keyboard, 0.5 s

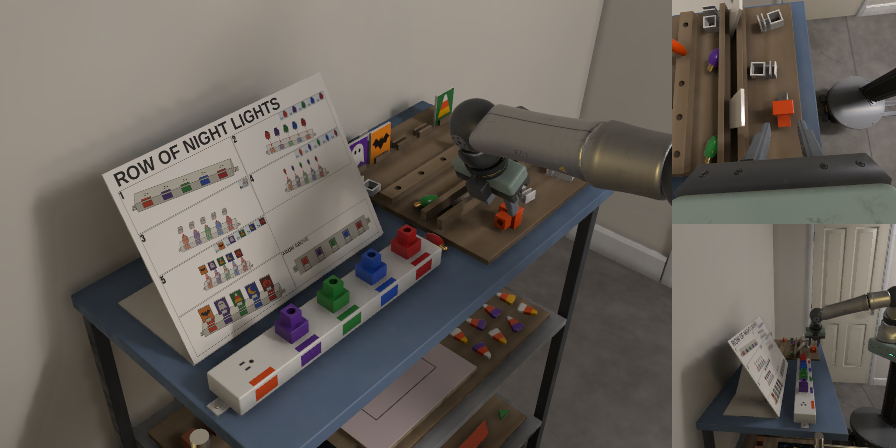R 275 766 1065, 33 88 35, 72 0 -69, 38. Base. Camera 1703, 0 61 80, 100 0 0

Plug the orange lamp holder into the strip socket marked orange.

> a1 f5 s1 i4 l3
